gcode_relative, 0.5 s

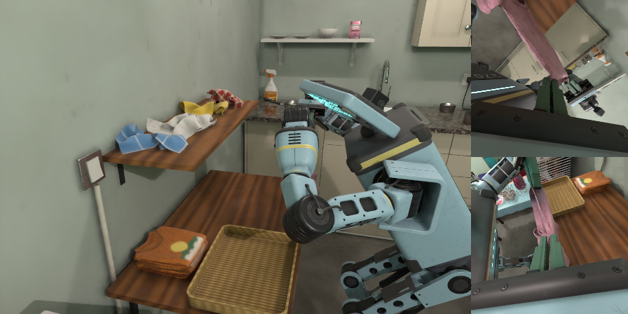R 366 -109 1130, 10 82 -56, 99 -12 0, 5. L 372 58 1130, -6 -83 -55, 56 -48 67, 2. Base. Camera 321 1162 1491, 24 -90 -37, -97 -26 -1

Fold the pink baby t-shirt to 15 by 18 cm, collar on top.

T1 G91 G1 X25.4 Y-2.6 Z-30.6 A2.8 B4.3 C-5.3 S1.9
T2 G91 G1 X25.3 Y-2.7 Z-31.3 A-0.9 B9.9 C12.4 S0.0
